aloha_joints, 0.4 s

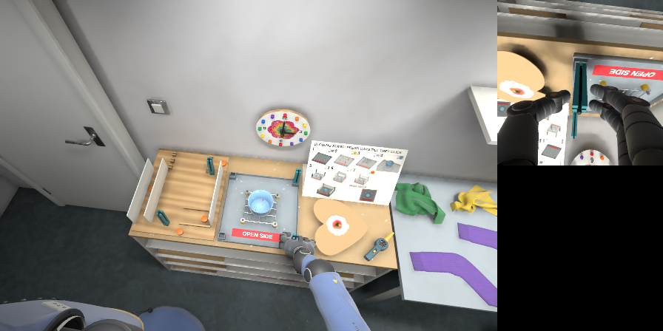R joints 88 102 -123 121 -22 -21 1, 523 -646 124, 56 2 -83, -2 100 1, 33, tips 0 -29 176, 15 27 178, -15 27 178. Torso joints 857. Base. Camera 131 -499 1312, 52 6 -85, 11 -99 0
[1.531, 1.782, -2.151, 2.104, -0.392, -0.358, 0.013, 0.22, 0.000, -0.029, 0.176, 0.015, 0.027, 0.178, -0.015, 0.027, 0.178, 0.857, 0.000, 0.000, 0.000]

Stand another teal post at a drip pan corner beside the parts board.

[1.564, 1.831, -1.997, 2.181, -0.597, -0.356, 0.102, 0.22, 0.000, -0.028, 0.176, 0.015, 0.028, 0.178, -0.015, 0.027, 0.178, 0.856, 0.000, 0.000, 0.000]
